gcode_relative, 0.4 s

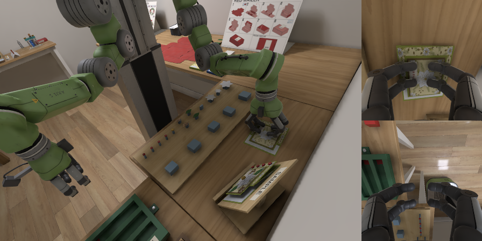R 298 -514 910, 0 4 -100, -100 -1 0, 22, tips 18 -19 131, 18 19 130, -18 19 131, -18 -19 130. L 581 37 804, 14 1 -99, 99 9 14, 19, tips 19 18 131, 18 -16 129, -18 -16 129, -18 18 130. Base. Camera 731 -429 1312, -60 43 -67, 70 69 -18

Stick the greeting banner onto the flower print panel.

T1 G91 G1 X1.5 Y-0.7 Z-0.1 A0.0 B0.0 C0.0 S21.8
T2 G91 G1 X4.1 Y0.6 Z23.3 A0.0 B0.0 C0.0 S29.4
T2 M100 (thumb) 0.0 1.1 0.0
T2 M100 (index) 0.0 -3.2 0.8
T2 M100 (middle) 0.0 -2.9 0.1
T2 M100 (ring) 0.0 1.2 0.1
